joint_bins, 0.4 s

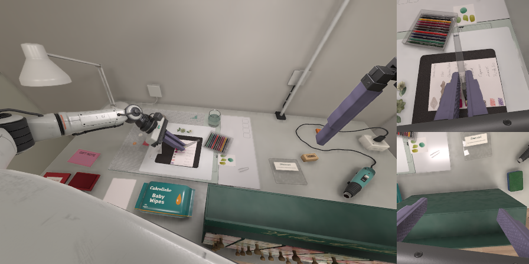R joints 123 47 -95 108 -63 101 -117, 390 -201 399, 0 0 -100, 0 -100 0, 128. L joints 50 62 -76 85 -63 46 -75, 486 242 55, 19 -64 -75, -96 -28 -1, 11. Torso joints 395. Base. Head 21 49. Camera 143 28 612, 62 24 -75, 36 -93 0

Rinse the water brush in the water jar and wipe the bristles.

128 128 128 128 128 128 128 255 129 122 126 128 123 124 134 18 128 128 128 128 128 128
